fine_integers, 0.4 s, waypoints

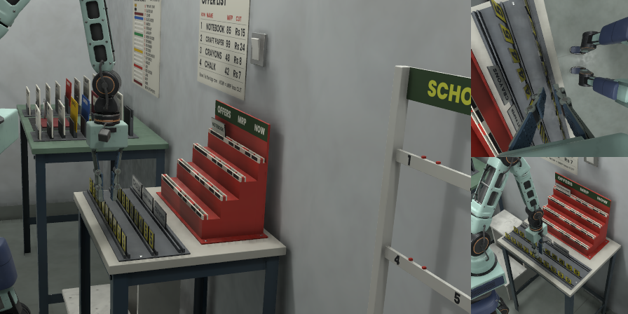R 339 69 77, 0 -1 -100, -96 -29 0, 21. Base. Camera 509 -1495 572, 10 97 -24, 99 -9 5
33922,6858,7663,25189,-18642,147,2100,0,0,0

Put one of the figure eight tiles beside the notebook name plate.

34014,6882,4935,25222,-18665,21,2100,-4,3,0
